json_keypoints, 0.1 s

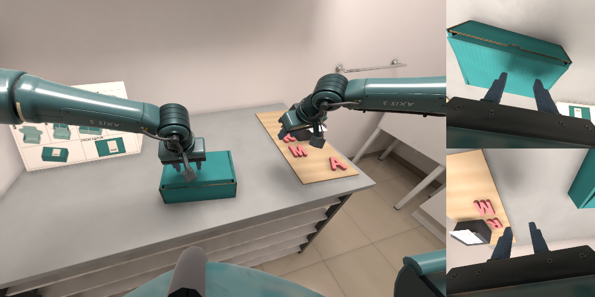R 532 -288 1022, 48 2 -88, -14 99 -5, 32. L 480 37 977, 32 -2 -95, 3 100 -1, 50. Base. Head -9 41. Camera 112 -13 1360, 74 -11 -66, -15 -99 0
{"right": {"points": [474.5, -290.7, 1127.8, 535.3, -313.9, 1023.7, 528.1, -262.5, 1021.0]}, "left": {"points": [440.6, 38.6, 1090.3, 480.5, 71.9, 976.6, 478.6, 1.7, 977.0]}, "base": [0.0, 0.0, 0.000], "head": [-0.151, 0.720]}

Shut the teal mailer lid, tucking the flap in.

{"right": {"points": [475.3, -321.6, 1120.0, 539.7, -345.0, 1018.1, 542.9, -293.3, 1021.5]}, "left": {"points": [437.7, 27.5, 1064.8, 479.5, 61.9, 952.1, 476.4, -8.3, 951.4]}, "base": [0.0, -0.1, 0.000]}
